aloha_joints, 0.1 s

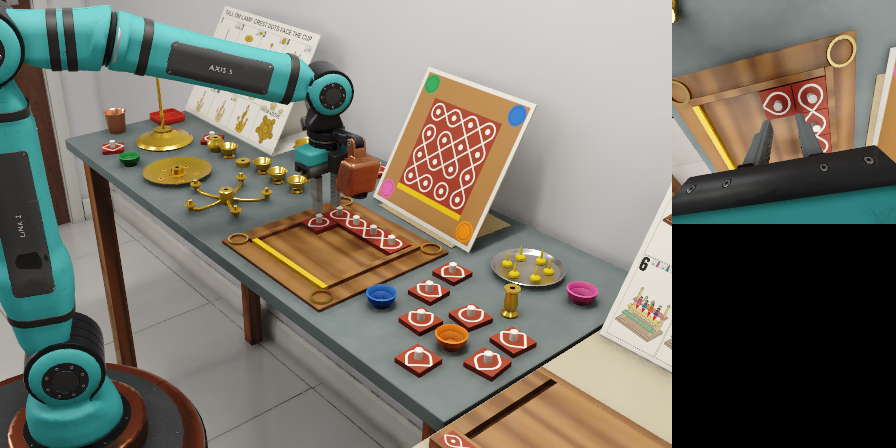R joints 13 -7 115 0 72 69, 560 -113 65, 0 0 -100, 99 14 0, 32. Camera -83 -1249 703, 45 76 -46, 86 -51 0
[0.223, -0.119, 2.003, 0.003, 1.254, 1.201, 0.29]

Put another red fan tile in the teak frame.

[0.321, -0.050, 1.917, 0.003, 1.274, 1.095, 0.29]
